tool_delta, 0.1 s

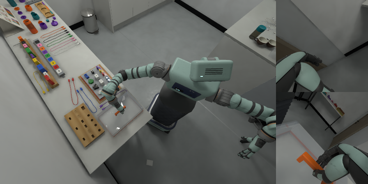R -77 910 290, 0 100 0, 68 0 -73, 9, tips 13 27 104, 20 48 105, 6 48 105. L 609 713 36, 0 100 0, 47 0 88, 81, tips 13 10 103, 18 -89 104, 3 -90 105. Base. Camera 1019, 5 90 44, 100 -6 0

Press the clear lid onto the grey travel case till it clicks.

R500498489500500501491t501514496i499493497m499492496 L500500500 B500500500
